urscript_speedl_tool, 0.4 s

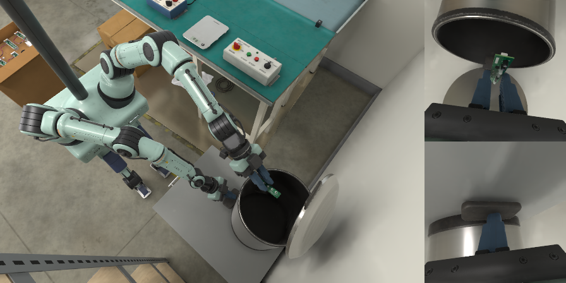R 86 1119 255, 69 70 -17, 24 0 97, 0. L 160 740 208, 59 58 -56, 69 0 72, 19. Camera 1753, 0 90 43, 100 0 0

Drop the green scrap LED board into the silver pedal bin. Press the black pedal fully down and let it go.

speedl(in_tool([0.000, 0.000, 0.000, 0.00, 0.00, 0.00]), a=5) # right
rq_move(255) # right
speedl(in_tool([-0.002, -0.009, 0.092, -0.01, -0.02, -0.01]), a=5) # left
rq_move(255) # left
